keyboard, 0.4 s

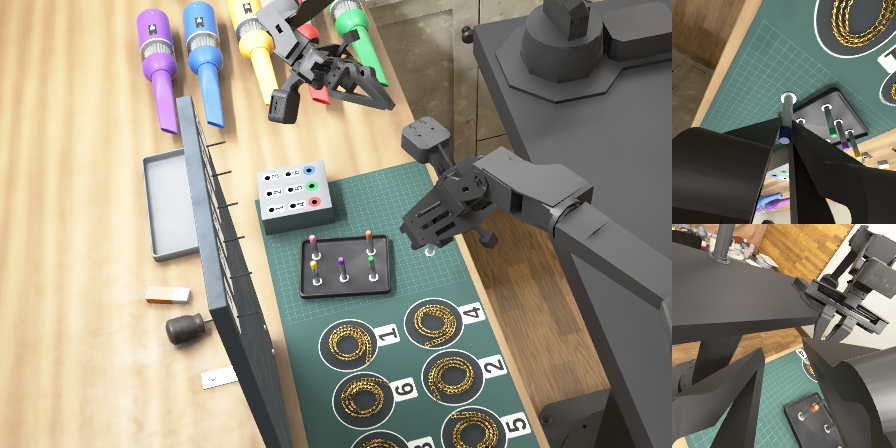R -28 821 864, 73 28 -63, -30 -69 -66, 30. L 27 897 694, -34 89 30, -80 -11 -59, 7. Camera 989, -9 78 62, 99 11 0

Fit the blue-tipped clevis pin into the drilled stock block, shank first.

R> d11 f1 s9 k1 L> d4 r31 w14 i4 e3 j15 x7
